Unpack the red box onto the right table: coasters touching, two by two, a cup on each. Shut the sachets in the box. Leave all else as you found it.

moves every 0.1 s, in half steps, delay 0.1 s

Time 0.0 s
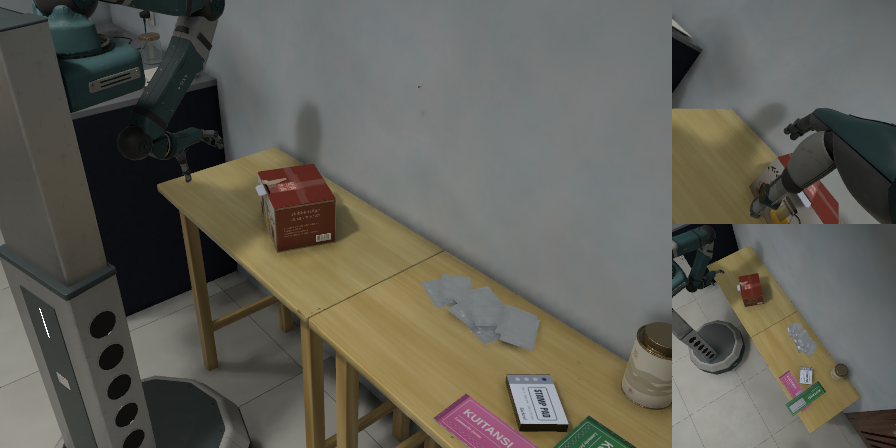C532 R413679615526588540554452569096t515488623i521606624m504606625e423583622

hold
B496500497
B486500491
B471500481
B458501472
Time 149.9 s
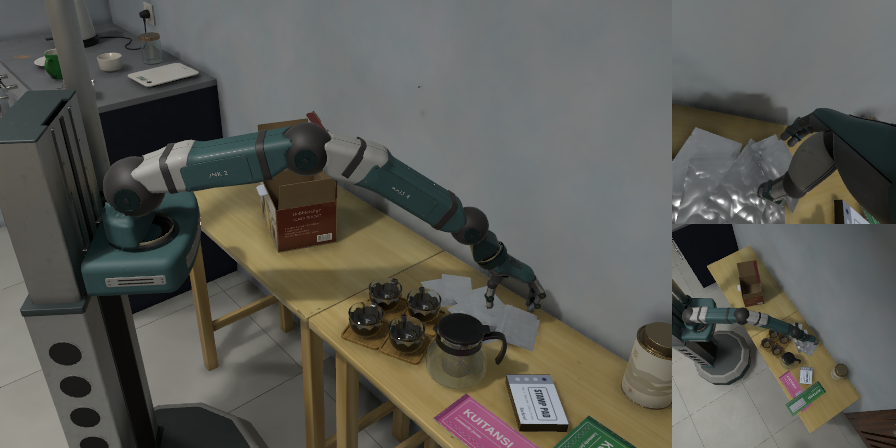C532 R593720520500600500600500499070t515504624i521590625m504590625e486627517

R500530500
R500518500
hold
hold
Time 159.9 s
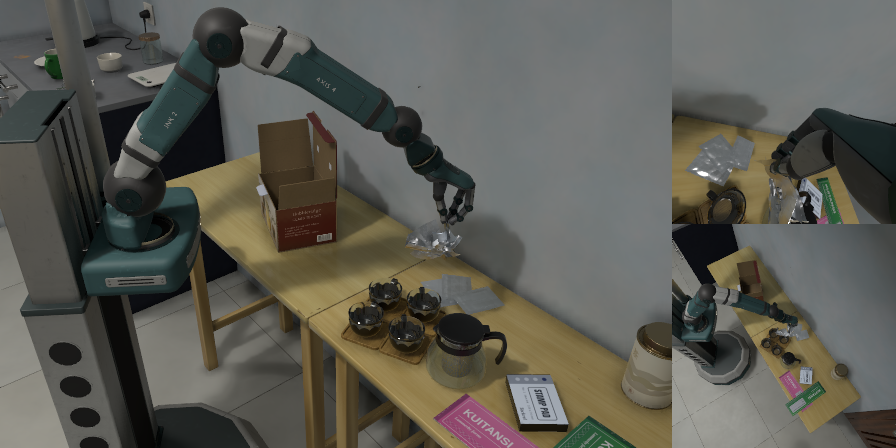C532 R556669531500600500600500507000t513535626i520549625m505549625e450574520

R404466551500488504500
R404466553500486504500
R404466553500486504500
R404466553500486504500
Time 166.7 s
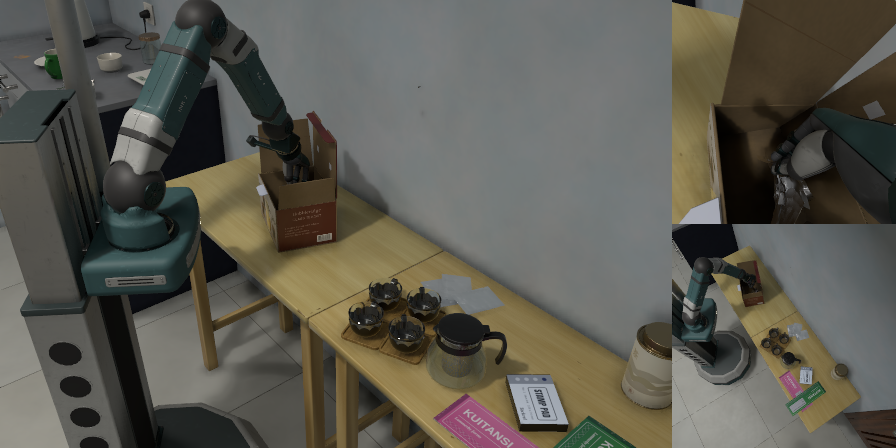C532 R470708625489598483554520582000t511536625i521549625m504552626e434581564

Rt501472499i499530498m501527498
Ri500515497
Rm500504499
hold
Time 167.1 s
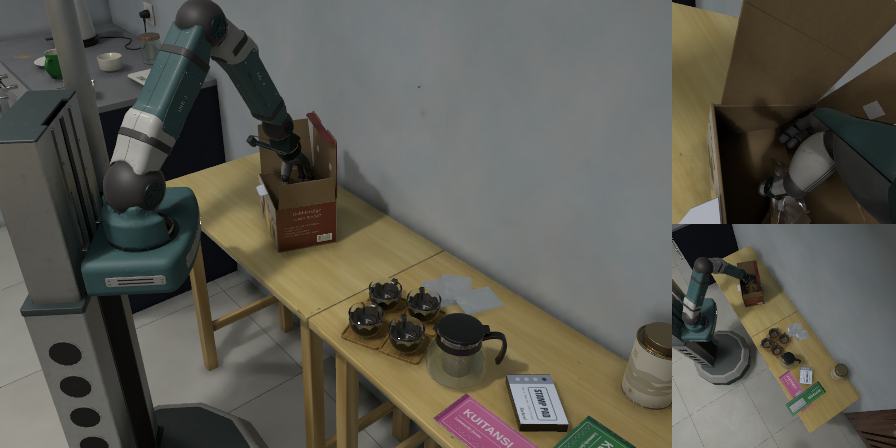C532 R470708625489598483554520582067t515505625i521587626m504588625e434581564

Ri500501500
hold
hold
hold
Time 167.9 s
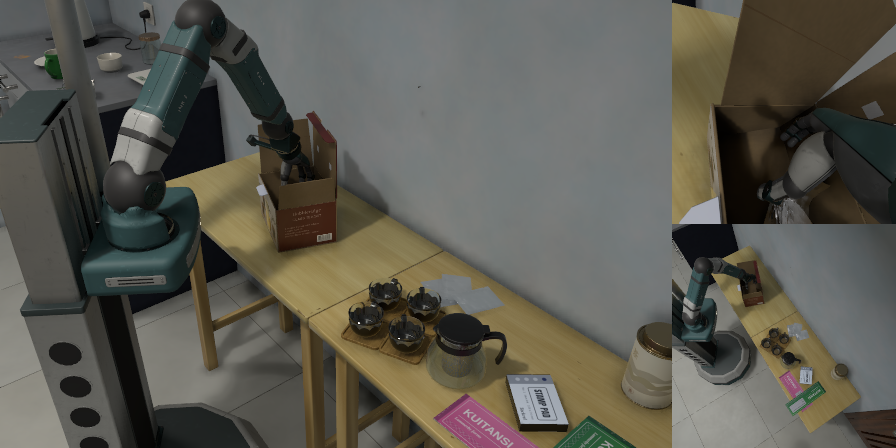C532 R470706625489598483554520582071t515503624i521590626m504589625e433580563

R493412489502500498500
R486406478507500495500
R482402462511502493500
R489414435511508493500
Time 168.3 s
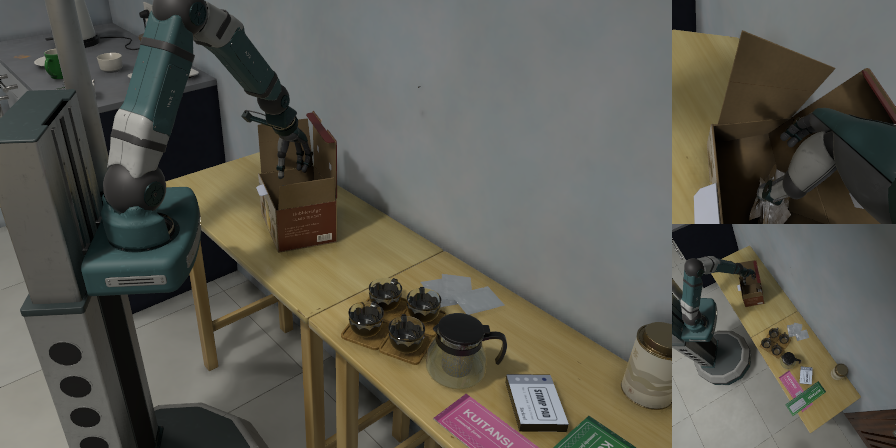C532 R468688623491599486554517582071t515503624i521590626m504589625e425570551

R505434410509514495500
R523462388504522496500
R537486377502526498500
R545500372500530498500
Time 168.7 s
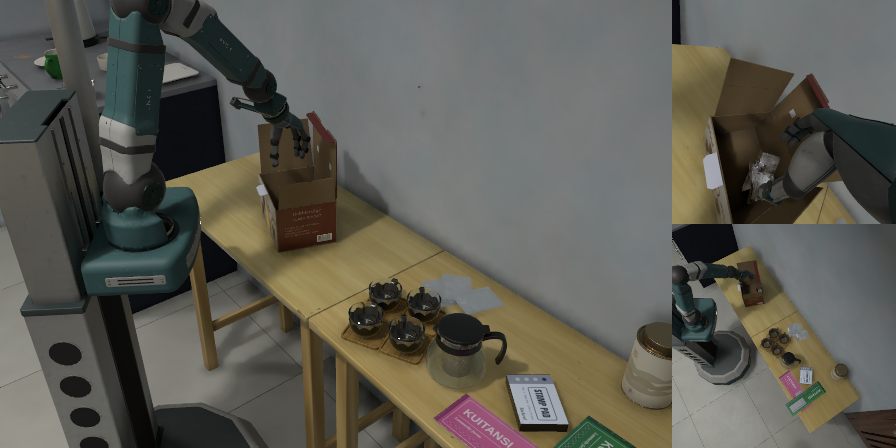C532 R469673606494600494562508578071t515503624i521590626m504589625e415562532

R553504373500534500500
R567512378500536500500
R583522390500536498500
R602534410500534498500
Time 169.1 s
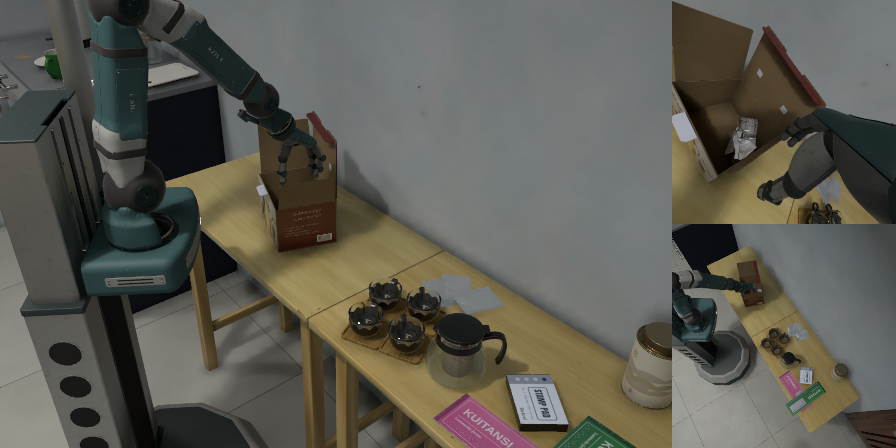C532 R478674582494600496579507561071t515503624i521590626m504589625e410560523

R615542431500530498500
R624548448500524496500
R627552459500520496500
R627552461500518496500
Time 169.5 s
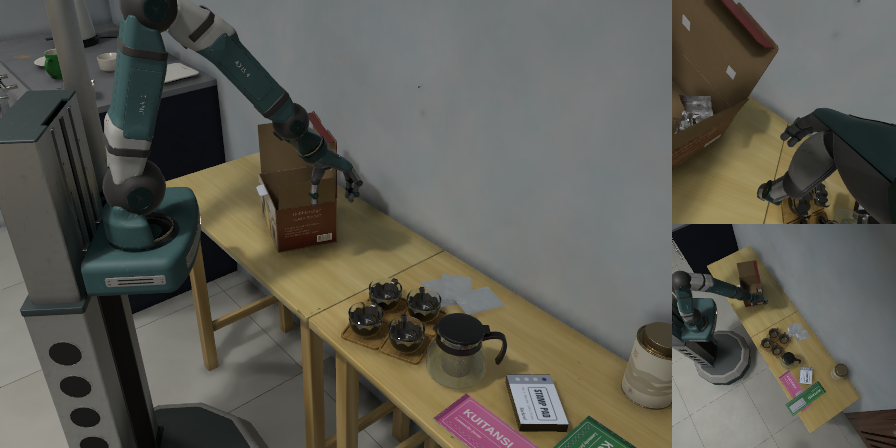C532 R500682568495600498590506542071t515503624i521590626m504589625e424563527

R627554461500518496500
R625554458500516496500
R623552456500516496500
R621552454500516496500
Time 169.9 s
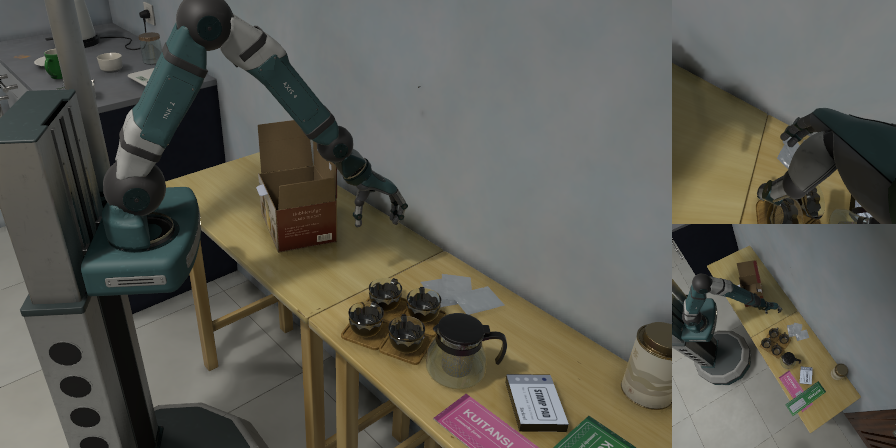C532 R525692561496600499595504531071t515503624i521590626m504589625e445573531

R619552452500514496500
R618552450500514496500
R618552448501514494500
R620554446501512494500t500501500
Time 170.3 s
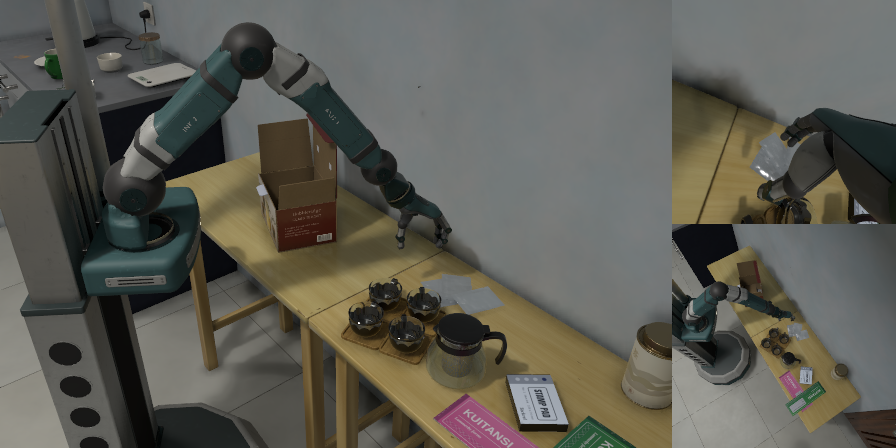C532 R550702552497600500598503521071t515503624i521590626m504589625e463586530

R612550449500510496500
R570534467500506496500
R528514485
R504502496500500498500
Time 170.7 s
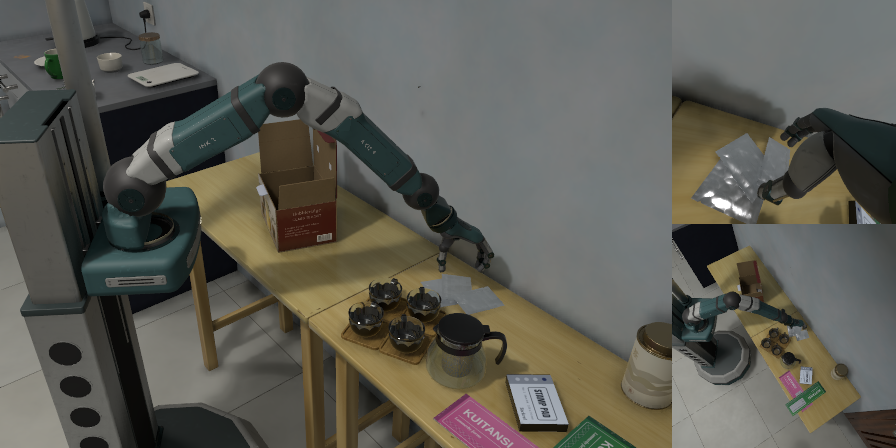C532 R570711543499600500599501513070t515504624i521590626m504589625e476601527

hold
R500504498
hold
hold
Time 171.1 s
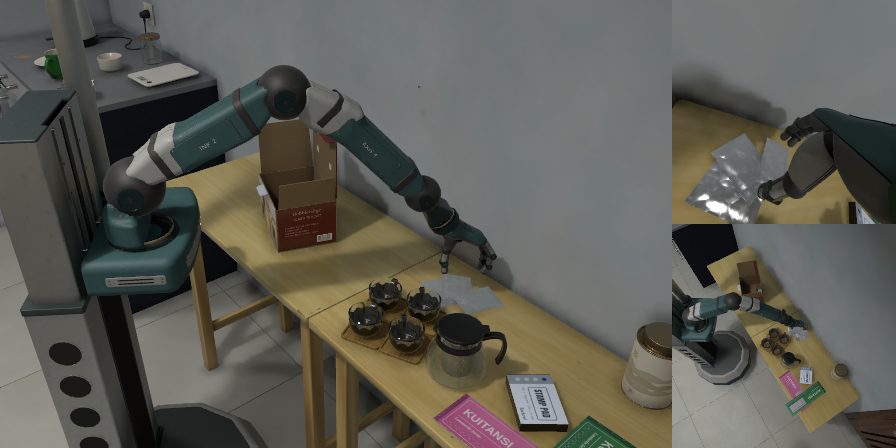C532 R571711543500600500599500513070t515504624i521590626m504589625e476602527

hold
hold
R500528500
R500556500
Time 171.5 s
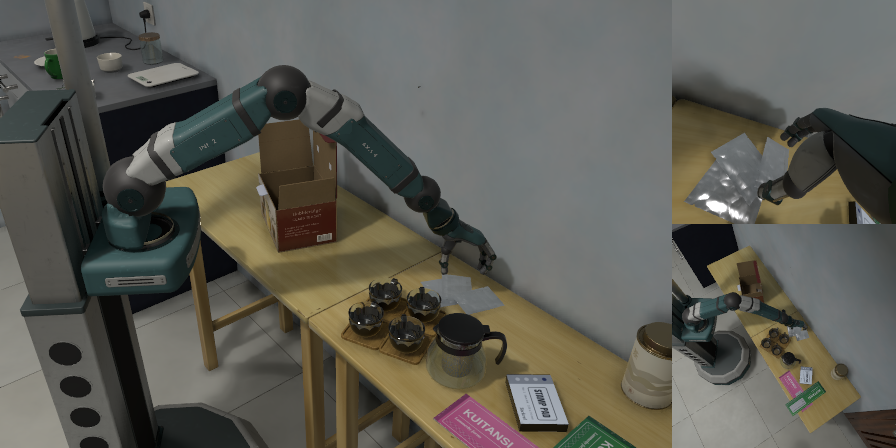C532 R571711543500600500599500513070t515504624i521590626m504589625e476602527

R502564500
R500554500
R500540500
R498532500
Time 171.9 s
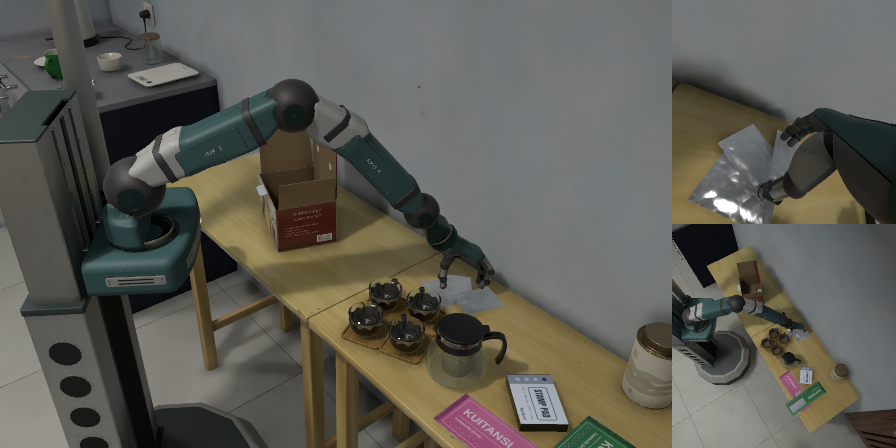C532 R571723543500600500599500513070t515504624i521590626m504589625e480609527

R500516500
hold
hold
Rt500502500i500499500m500499500
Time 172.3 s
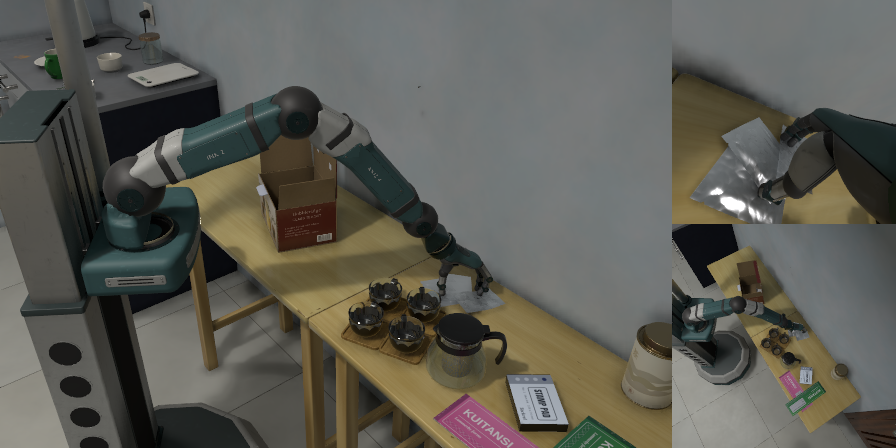C532 R571727543500600500599500513070t515504624i521590626m504589625e481612527

Rt500506500i500496500m500495500
hold
Rt500505500i500495500m500495500
Rt500505500i500495500m500495500
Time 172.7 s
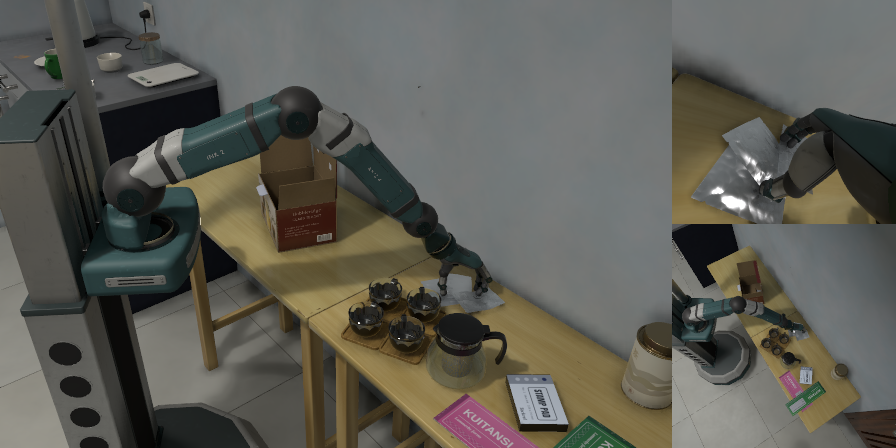C532 R571727543500600500599500513063t515508624i521587626m504586625e481612527

Rt500505500i500495500m500495500
Ri500495500m500495500
Rt500504500i500495500m500495500
Rt500504500i500495500m500495500
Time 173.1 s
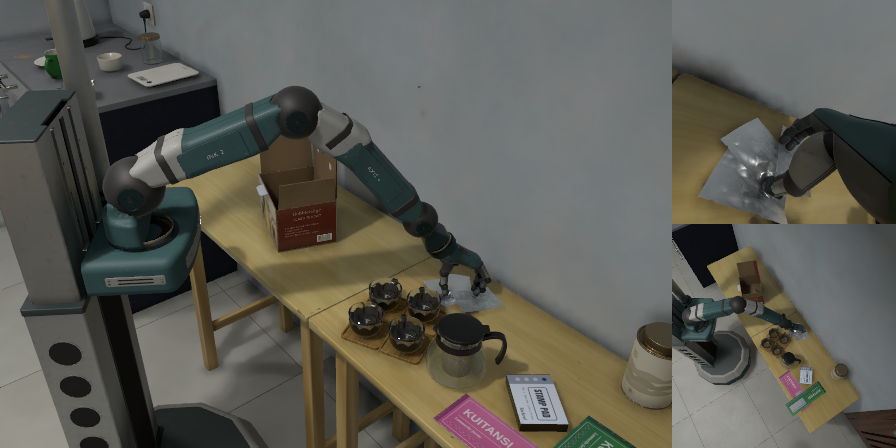C532 R571727543500600500599500513053t515512624i521581626m504580625e481612527

Rt500504500i500495500m500495500
Rt500505500i500495500m500495500
Ri500494500m500495500
Rt501505500i500494500m500495500
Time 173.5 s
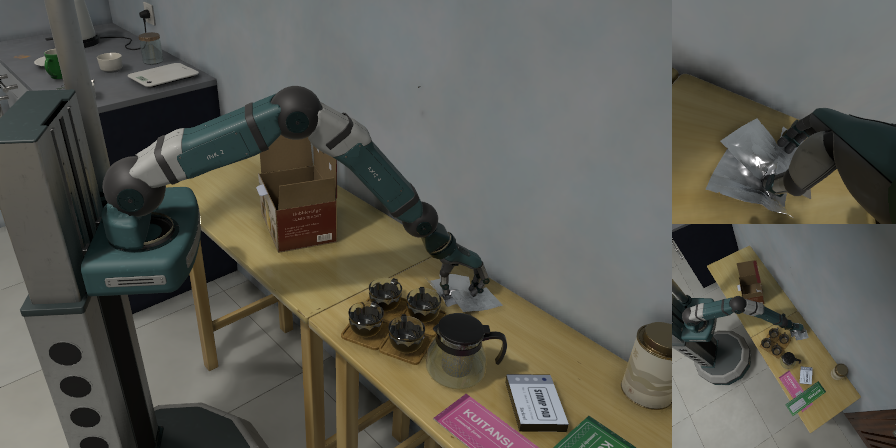C532 R571727543500600500599500513044t515515624i521575626m504574625e481612527

Rt501505500i500494500m500495500
Ri500494500m500495500
Rt500505500i500494500m500495500
Rt500505500i500494500m500495500
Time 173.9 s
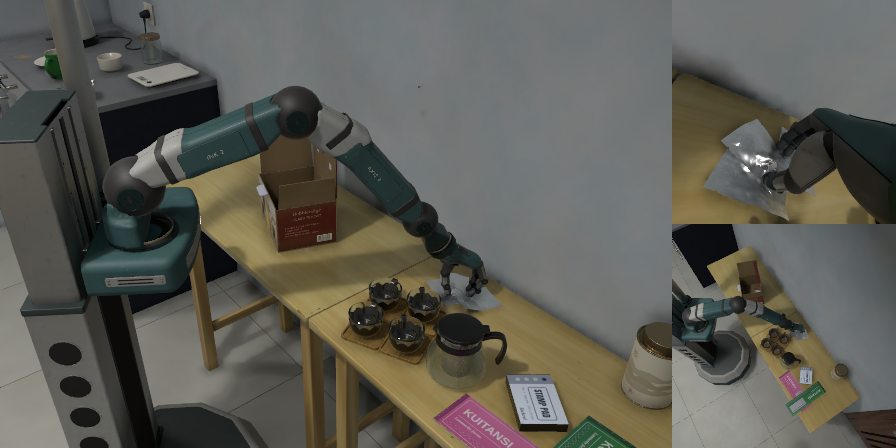C532 R571727543500600500599500513034t515519624i521568626m504568625e481612527

Rt500505500i500494500m500495500
Rt500506500i500494500m500495500
Rt500506500i500494500m500495500
Rt500506500i500493500m500495500
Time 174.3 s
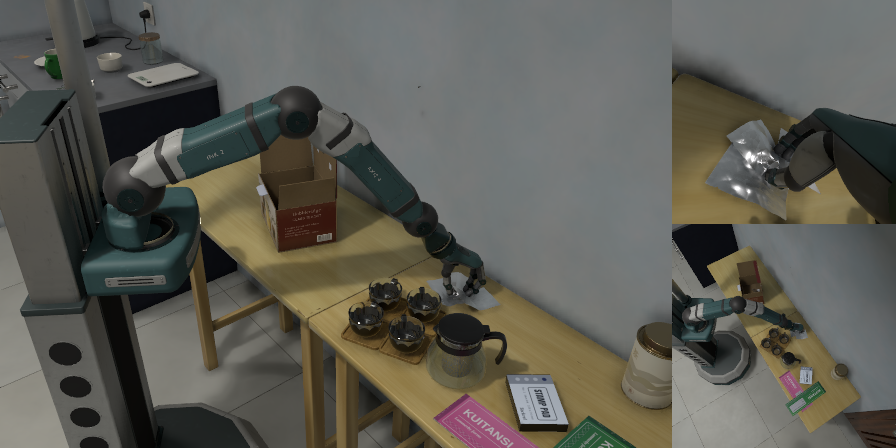C532 R571727543500600500599500513023t515523625i521560626m504562625e481612527

Rt500507500i500493500m500495500
Rt500506500i500493500m500495500
Rt500506500i500493499m500495500
Rt500506500i500494498m500495500
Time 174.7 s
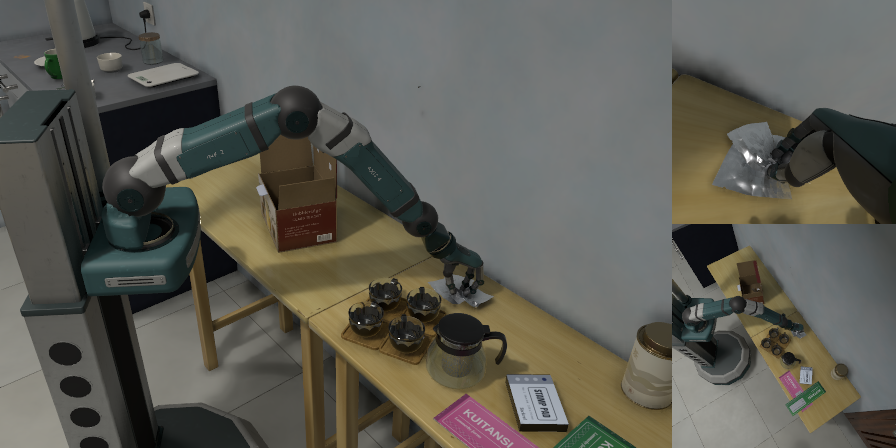C532 R571726543500600500599500513008t515531625i521552626m504556625e481612527

Rt500506500m500495500
Rt500507500m500495500
Rt501508499m500495500
Rt501507498m500498499
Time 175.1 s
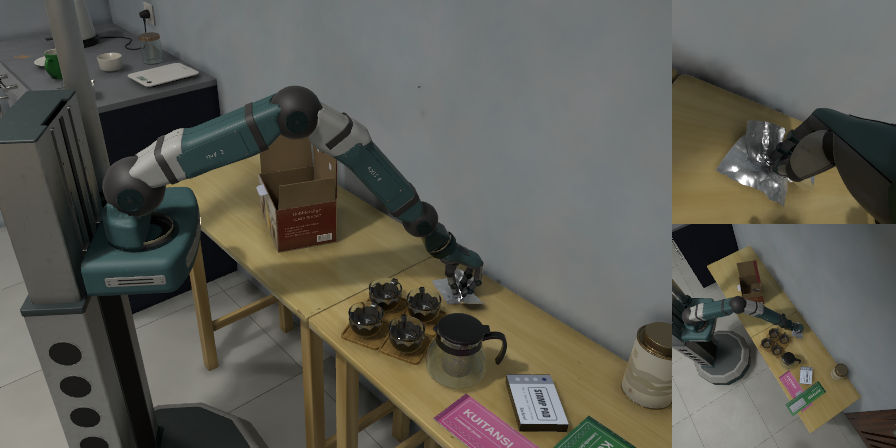C532 R571726543500600500599500513000t514535625i522548625m504550626e481612527

Rt501513496i499493498m500496498
Rt502517494i498490496m501495497
Rt502518494i498489495
hold
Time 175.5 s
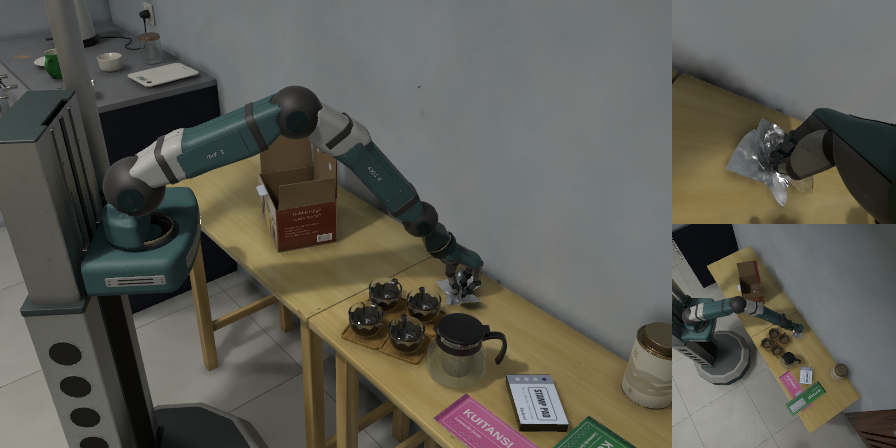C532 R571726543500600500599500513000t515536625i522549625m504549626e481612527

hold
Rm500495497
hold
hold
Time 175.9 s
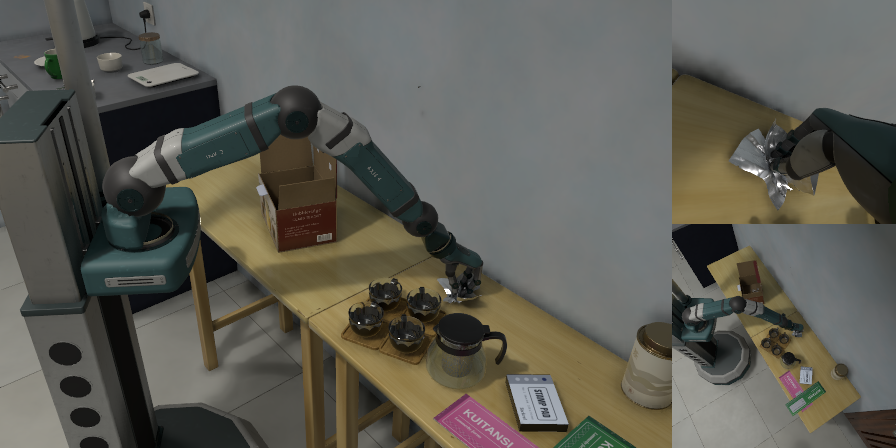C532 R571726543500600500599500513000t515537625i522550625m504549626e481612527

R500502500
R500490500
R500472500
R500450500
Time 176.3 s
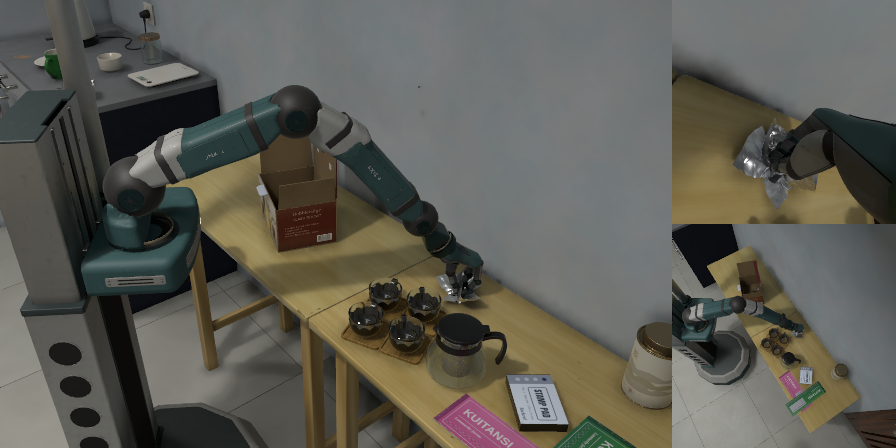C532 R571726543500600500599500513000t514537625i522550625m504549625e481611527

R500432500
R500422500
R500418500
R500414500
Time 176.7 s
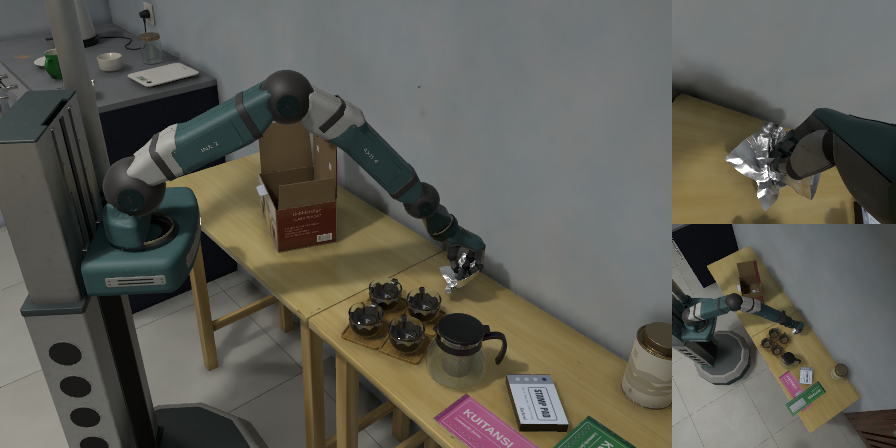C532 R571713543500600500599500513000t514537625i522550625m504549625e476603527

R500410498
R500404498
R500402500
R500402500
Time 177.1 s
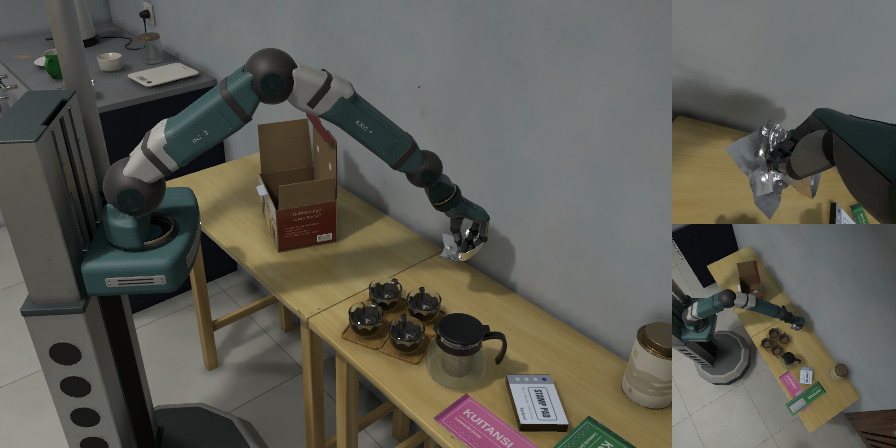C532 R571694543500600500599500513000t515537625i522550625m504549625e470593526

R500408500
R500442500
R500478500
hold
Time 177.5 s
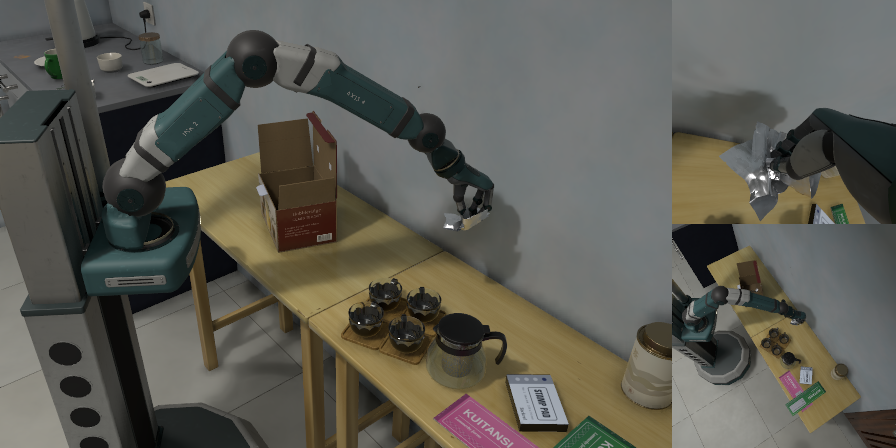C532 R571677543500600500599500513000t515537625i522550626m504549625e464586525

hold
R500500500
hold
hold
